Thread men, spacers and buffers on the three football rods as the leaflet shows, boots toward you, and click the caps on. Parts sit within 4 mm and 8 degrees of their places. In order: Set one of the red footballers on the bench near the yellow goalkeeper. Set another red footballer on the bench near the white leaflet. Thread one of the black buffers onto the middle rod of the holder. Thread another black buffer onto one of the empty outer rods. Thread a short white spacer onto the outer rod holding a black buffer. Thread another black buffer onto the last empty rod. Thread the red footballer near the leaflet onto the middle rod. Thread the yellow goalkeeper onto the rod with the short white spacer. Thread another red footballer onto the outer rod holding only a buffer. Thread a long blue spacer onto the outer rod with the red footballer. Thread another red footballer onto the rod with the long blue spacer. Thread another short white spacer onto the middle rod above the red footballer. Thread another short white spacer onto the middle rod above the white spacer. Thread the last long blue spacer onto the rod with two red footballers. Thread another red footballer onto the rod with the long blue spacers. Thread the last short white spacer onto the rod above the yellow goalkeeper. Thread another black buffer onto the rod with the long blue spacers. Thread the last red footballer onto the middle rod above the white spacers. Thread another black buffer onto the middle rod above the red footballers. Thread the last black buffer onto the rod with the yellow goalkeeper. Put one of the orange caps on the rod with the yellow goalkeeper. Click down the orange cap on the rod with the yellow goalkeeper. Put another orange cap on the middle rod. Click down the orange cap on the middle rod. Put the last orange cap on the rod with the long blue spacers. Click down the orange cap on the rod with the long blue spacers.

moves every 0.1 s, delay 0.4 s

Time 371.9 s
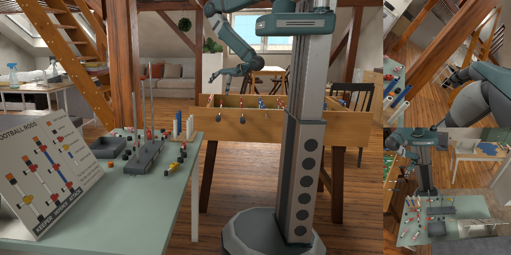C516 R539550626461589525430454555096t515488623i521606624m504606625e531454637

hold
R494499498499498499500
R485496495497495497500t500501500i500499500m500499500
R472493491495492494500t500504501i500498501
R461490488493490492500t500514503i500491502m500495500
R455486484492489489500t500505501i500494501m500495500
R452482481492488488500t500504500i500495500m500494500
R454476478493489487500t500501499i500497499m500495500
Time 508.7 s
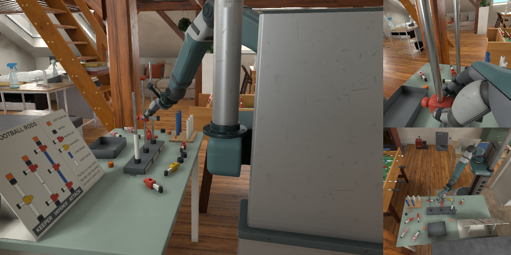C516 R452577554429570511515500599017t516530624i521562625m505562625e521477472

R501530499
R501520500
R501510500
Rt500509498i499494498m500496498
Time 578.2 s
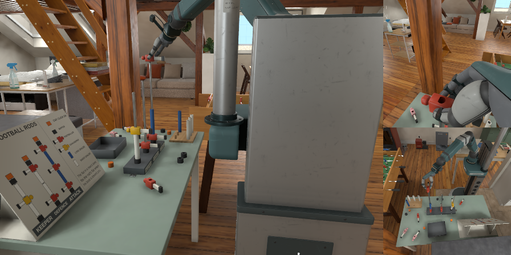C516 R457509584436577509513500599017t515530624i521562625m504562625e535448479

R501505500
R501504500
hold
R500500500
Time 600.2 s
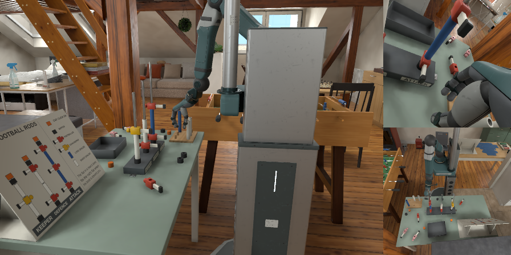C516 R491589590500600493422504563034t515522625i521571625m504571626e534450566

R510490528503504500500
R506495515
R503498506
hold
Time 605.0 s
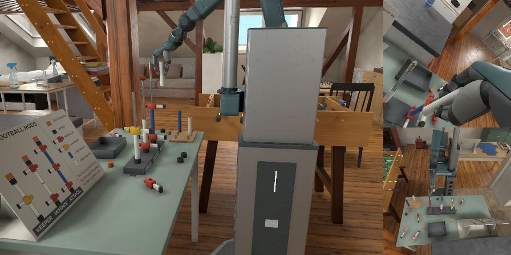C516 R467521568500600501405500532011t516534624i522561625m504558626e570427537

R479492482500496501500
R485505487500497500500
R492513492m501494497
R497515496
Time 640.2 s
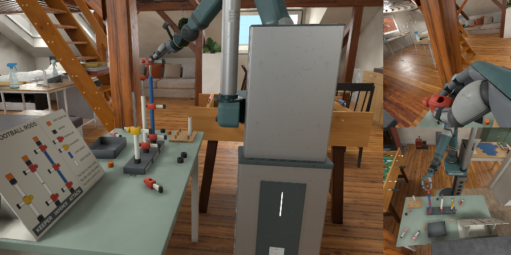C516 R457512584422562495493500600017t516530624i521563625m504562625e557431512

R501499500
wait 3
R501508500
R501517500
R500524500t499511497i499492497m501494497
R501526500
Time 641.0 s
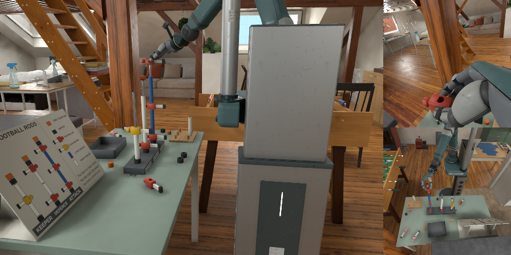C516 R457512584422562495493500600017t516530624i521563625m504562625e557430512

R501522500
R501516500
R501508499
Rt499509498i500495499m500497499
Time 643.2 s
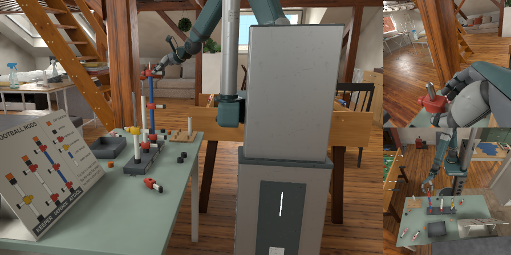C516 R463525583421562497496500600036t515521625i521572625m504573625e554432516

R501500498t500505500
R509500498t500502499i500498499m500499499
R517500497500502500500t500506498i500495498m500497499
R523499496500503500500t499501500i500500499m500499500
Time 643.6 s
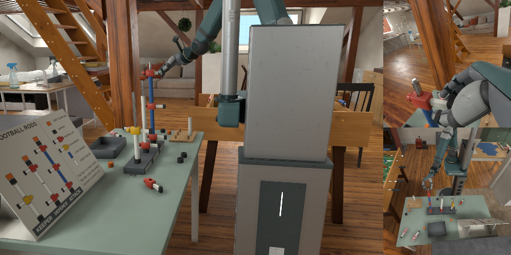C516 R467526582421562498498500600021t516527625i521563626m504563626e556431515

R524499497500503500500m500500501
R516500498t500501500i500499500m500501500
Rt500500501i500501501m500501500
hold
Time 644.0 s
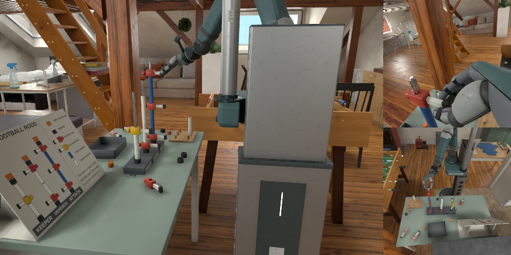C516 R472526581421562499499500600013t516532624i521559625m504561625e559430512

Rt500499500
R501499500500500499500
R508497500501499497500
R515495501503499494500
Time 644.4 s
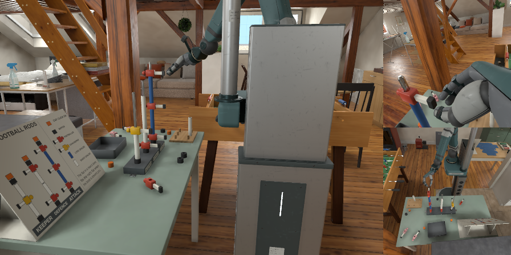C516 R477526580421562501501500600013t515532624i521560625m504561625e561429511

R518498504504498491500
R518504508504498489500t500498500i500503500m500503500
R516514516505497486500
R516522523506496484500t500495500i500506500m500505500
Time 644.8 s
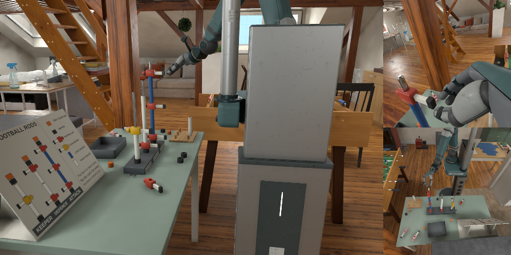C516 R479525581423564501501499600015t515532624i521561626m504562625e564428509

R515529529505495482500
R514534532505494482500t500494500i500505500m500505500
R511538535505493482500t500495500i500504500m500505500
R510541537504492482500t500496500i500504500
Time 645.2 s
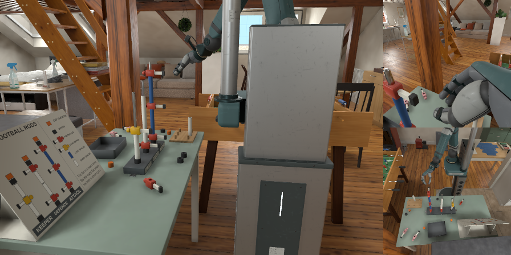C516 R487529585435576503496493600019t515530624i521564626m504564625e564429511

R509543537503491482500
R509543537503490483500
R509544538503490484500
R509543538502490484500
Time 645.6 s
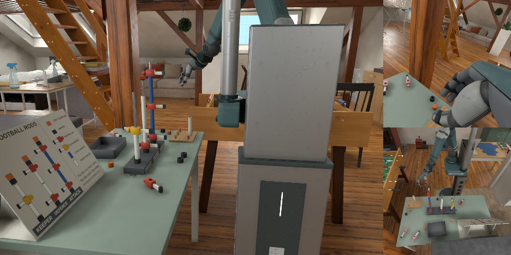C516 R493546600460592502481489598031t515524624i521570626m504570625e556435526

R508541536501489485500
R507538532501490487500
R506530525501492490500
R505521518501494493500
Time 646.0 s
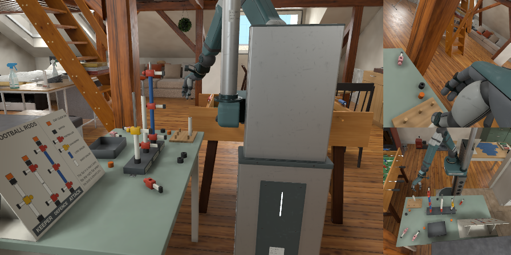C516 R497563613480598501467493594033t515523624i521571626m504571625e549447543

R503510510501496496500
hold
R500500501
R500500500
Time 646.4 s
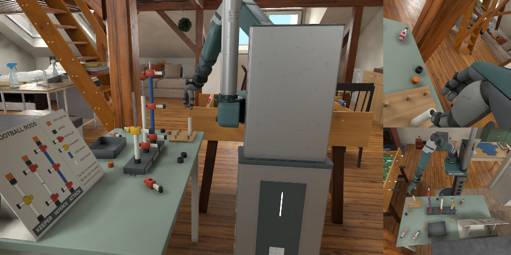C516 R501578626499600500453500588033t515523624i521571626m504571625e545458553

R500502500
R501511500
R501522499
R500529500
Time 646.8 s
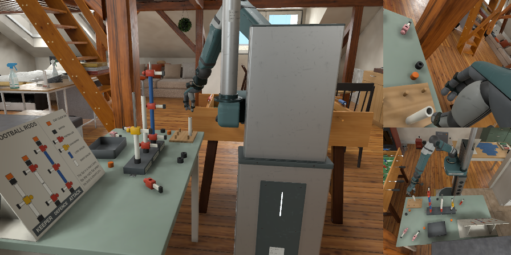C516 R501579627500600500452500588033t515523624i521571626m504571625e545459554

R500532500
R500533499
R500531500t500505500i500494500m500496500
R500526500
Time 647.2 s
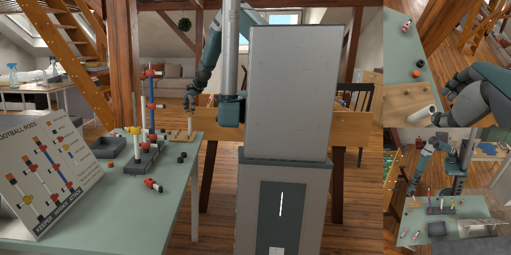C516 R501586627500600500452500588033t515523624i521571626m504571625e544464557

R500520500i500494500m500496500
R500511500t500504500i500494500m500496500
Rt500503500i500494500m500496500
R501500499t500503500i500494499m500496500
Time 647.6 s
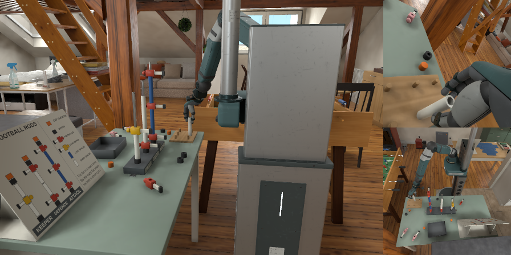C516 R501599627500600500452500588029t515525624i521569626m504569625e541473562

Rt500504500i500494499m500496500
R500500500t500499500i500496500m500496500
Ri500501500m500496500
Ri500501500m500495500
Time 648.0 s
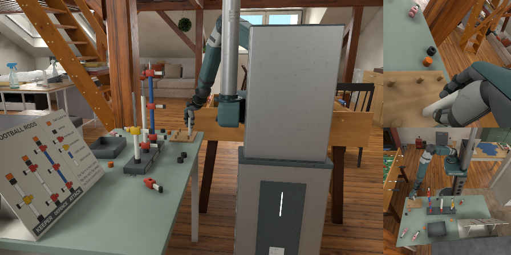C516 R501603627500600500452500588019t515529624i521562626m504564625e541475563

Rm500495500
Rm500495500
Rt500504499i500498499m500500499
Rt501509498i500495498m500500499
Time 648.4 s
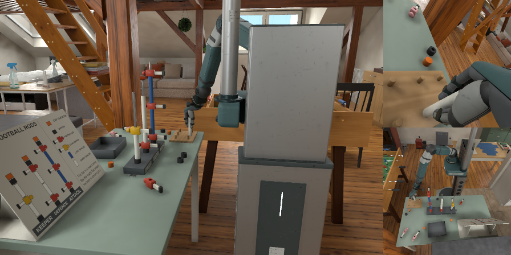C516 R501603627500600500452500588016t515528624i521559626m504560625e540475563

R501500500500501500500t501510498i500494499m500500499
Ri500495499m500497499
Rt500509498i499494498m500496498
R500500499500500500500t500511497i499492497m500495498
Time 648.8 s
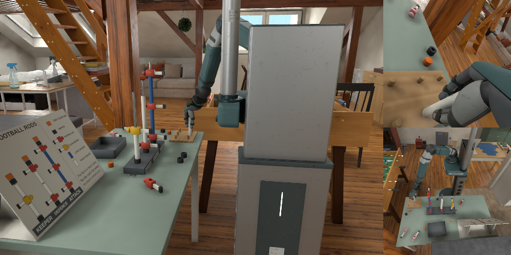C516 R501603627500600500452500588015t515529624i521559625m504557625e540475563

Ri499493497
Rt501512497i500492498
hold
hold
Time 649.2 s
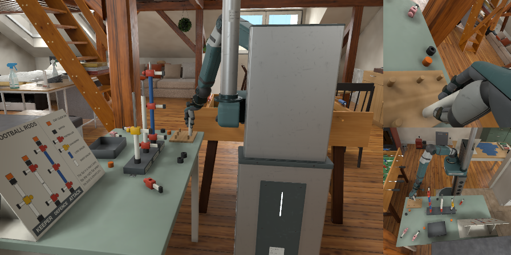C516 R501603627500600500452500588012t515531624i521558625m504558625e541475563

R500488500
R500477500
R500470498
R499468495
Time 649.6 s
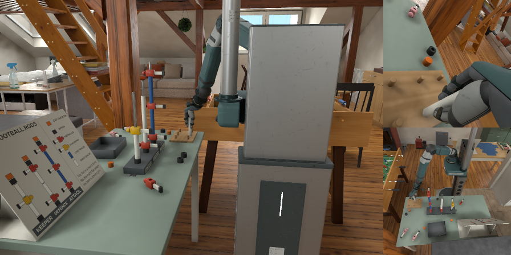C516 R501603627500600500452500588011t515531624i522558625m504557625e541475563

R496466484500498500500
R493464472500496500500
R490466462500494499500
R488469456499493499500t501514496i499491496m501495498
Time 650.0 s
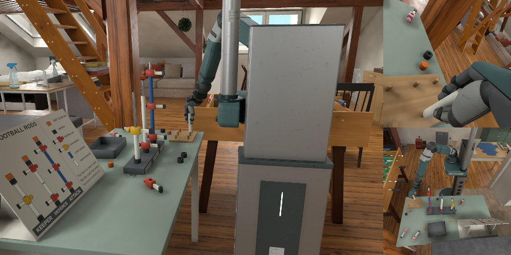C516 R501594626500600500452500588011t515531624i522558625m504557625e542467558

R486472453499493500500t501515495i499490496m501494498
R486473452500492500500t501517494i499489495
R485474451500491500500
R484475451499491500500m500493497
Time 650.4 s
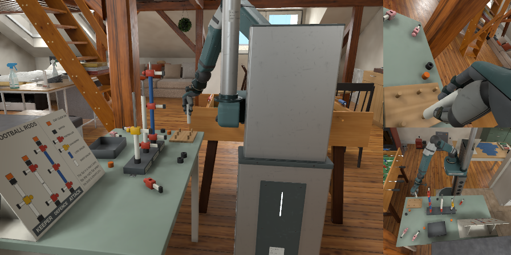C516 R497578612500600500445500584011t515531624i522557625m504557625e544453547

R483476451499491500500
R482475451499490500500
R481474451499489500500
R480472452499489500500
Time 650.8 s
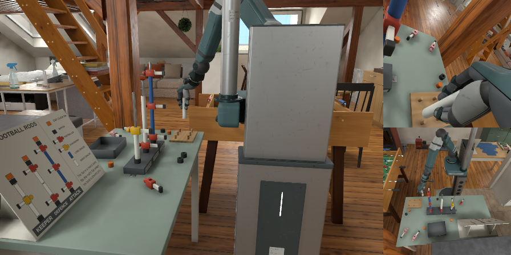C516 R491567592500600500436499577011t515532624i522557625m504558625e545442533

R478471454499489500500
R476470456499489500500
R474468458499489500500
R473466460500489500500
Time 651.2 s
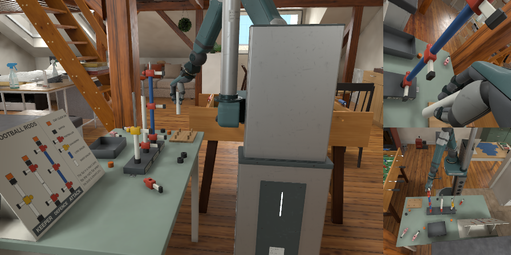C516 R484556573500600500425500566011t515532624i522557625m504557625e549435520

R472465461500489500500
R471465462499490500500
R470465463499490500500
R469466463500490500500
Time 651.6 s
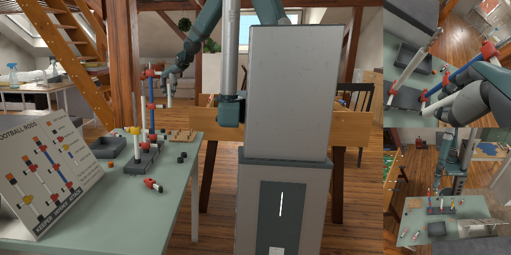C516 R475545558500600500417500555011t515532624i522557625m504557625e555430509

R469467463500490501500
R469468463500491500500
R471472466499492500500
R473478469500492500500
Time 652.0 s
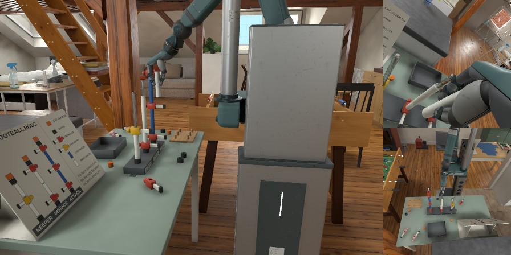C516 R463530544500600500409500542011t515532624i522557625m504557625e558429504

R479491475500494500500t501514496i499491497m501494497
R485503481500496501500t501511497i499493497m501495497
R492513489
R497516495
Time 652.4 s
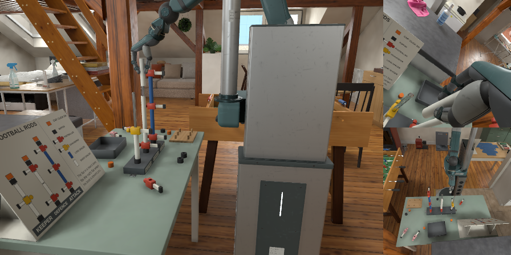C516 R451518531500600500405500530011t515532624i522557625m504557625e556429501

R499511499500500500500i499493498m500495498
hold
hold
hold
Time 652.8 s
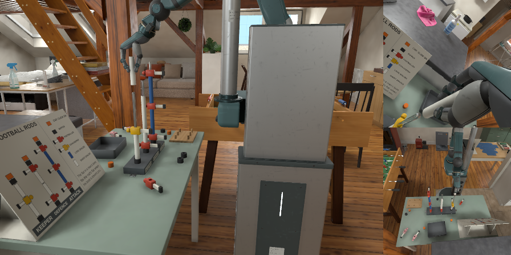C516 R445519524500600500403500525011t515531624i522557625m504557625e552430501

R501501499
R501503499
R500504499
R500505499
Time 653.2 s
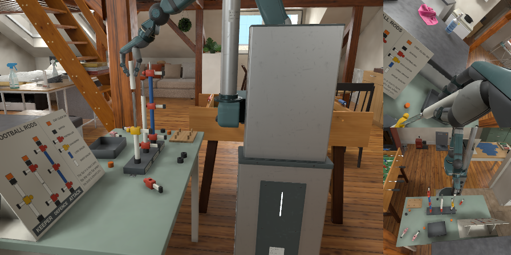C516 R445521524500600500403500525011t515531624i521557625m504557625e551430501

R500505499
R501505500
R501505500
R500505500
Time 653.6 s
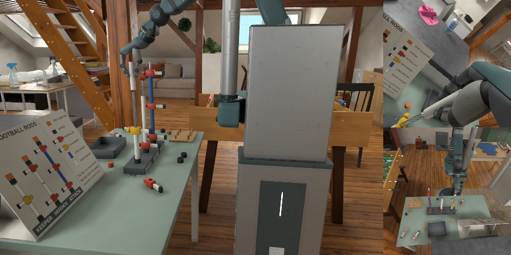C516 R445523524500600500403500525011t515531624i521557625m504557625e551431501

R500504500
R500505500
R500505500
R500505500
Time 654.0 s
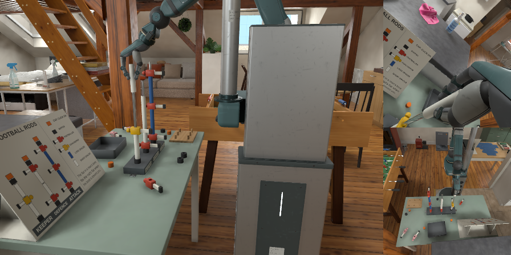C516 R445525524500600500403500525011t515531624i521557625m504557625e550431502

R500504500
hold
hold
hold
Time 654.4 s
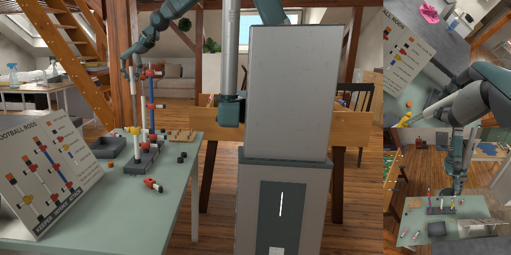C516 R445527524500600500403500525011t515531624i521557625m504557625e549431502

R501507500500500500500
R501515500
R500516500497504501500
R500512501495508501500
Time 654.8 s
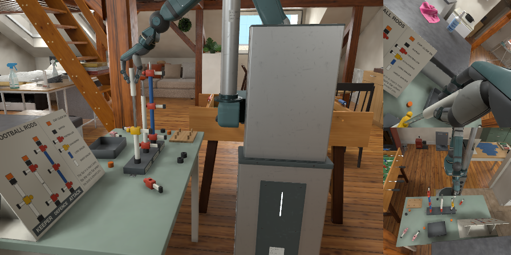C516 R445528524500600500403500525011t515531624i521557625m504557625e549431502

R501512502493511502500
R501514502492512503500
R501516502491514504500
R501517502490514505500
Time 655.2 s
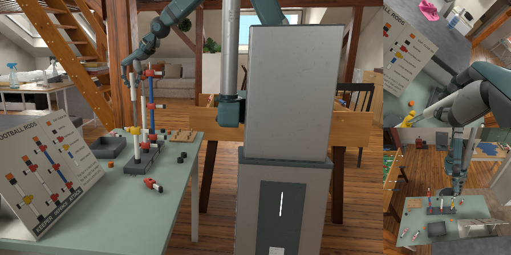C516 R445534524499600496405500530011t515531624i521558625m504557625e546432503

R502517502490514505500
R502517502490514506500
R502519501491514506500
R502519501491513507500i499492497
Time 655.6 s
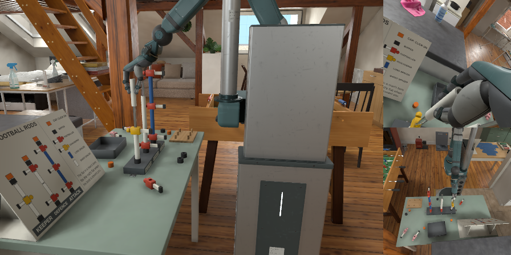C516 R445540524491598484412500548011t515531624i521558625m504557625e543434504

R502517501492511506500
R502516501493509506500
R501517500496506504500
R501520500498503502500
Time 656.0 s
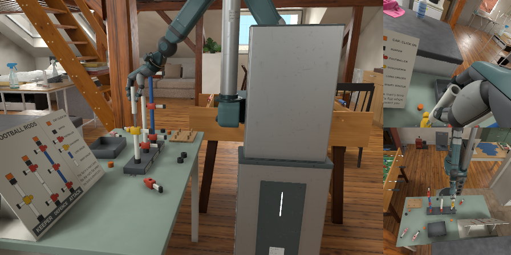C516 R445547525478594474423500564012t515531624i521557625m504557625e540435505

R500519500
R500517500
R500509500
R500503499t500509498i500494498m501497499
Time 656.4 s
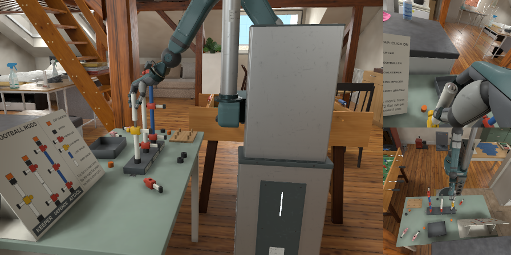C516 R446555525470591471430500571012t515531624i521558625m504557625e535438507

Rt500503499i500498499m500499499
Rt500499500i500501500m500501500
Rt500497500i500503500m500503500
Rt500495500i500505500m500505500
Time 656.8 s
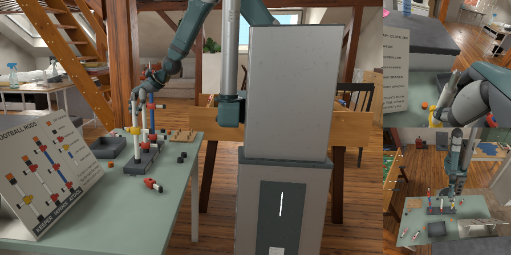C516 R446559525470591471430500571012t515530624i521558625m504557625e532440508

Rt500490500i500514500m500513500
Rt500494500i500511500m500512501
Rt500497500
Rt500501500
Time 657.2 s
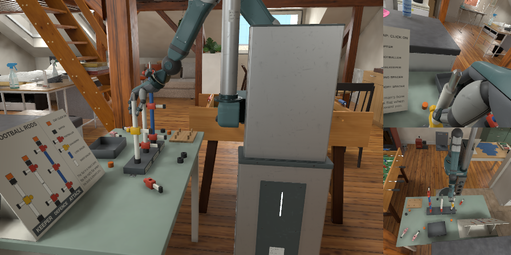C516 R446559525470591471430500571018t515527624i521560625m504560624e532440508

hold
hold
hold
R508497508500502500500
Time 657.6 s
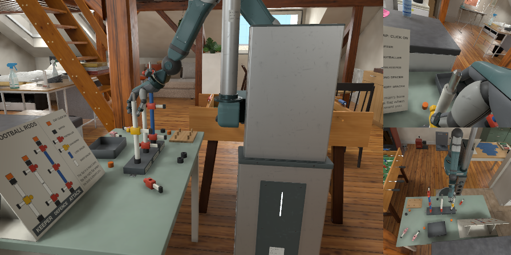C516 R445559525470591471430500571034t515522624i521571625m504571625e532440508

R516495515500505500500
R523496517499506500500
R528500516499506500500t500497500i500503500m500503500
R534508513499506499500
R539518513498507498500t500495500i500504500m500504500
R537525520497510498500i500503500
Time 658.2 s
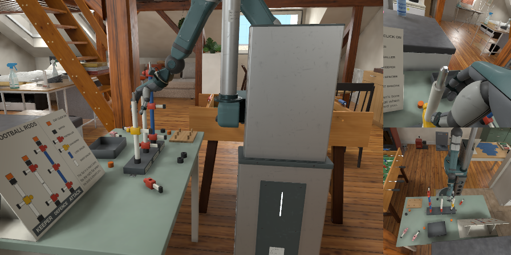C516 R451558529468590471434500575034t515522624i521571625m504571625e536438509

R533529529496512498500
R527530538496514498500
R522529544497515499500
R519527547498515500500
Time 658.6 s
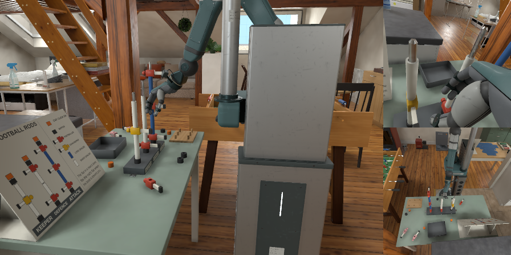C516 R466564535466590473442503582042t515518624i521575625m504575625e538438512

R518525549499514501500
R516524551499514501500
R513522553500513502500
R509519554501512502500
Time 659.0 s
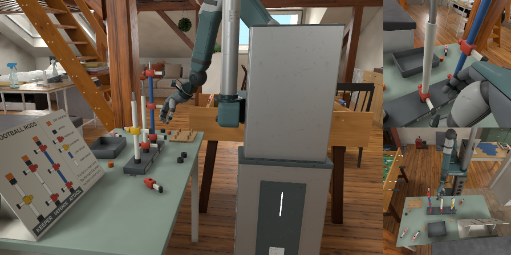C516 R475576551462589475461509591044t515517624i521576625m504576625e533445524

R505515555501511502500
R501512556501509501500
R498511556501508501500
R495510556502507501500
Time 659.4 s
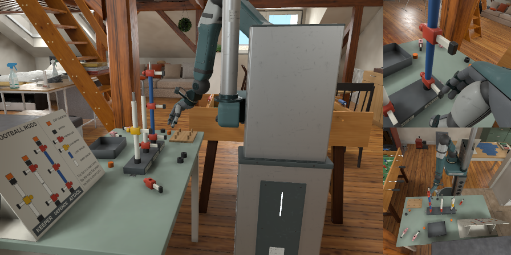C516 R480585572456588482478509597044t515517624i521576625m504576625e531454537

R494510556502506501500
R493510555502505501500
R492510555502505501500
R490510555502504501500
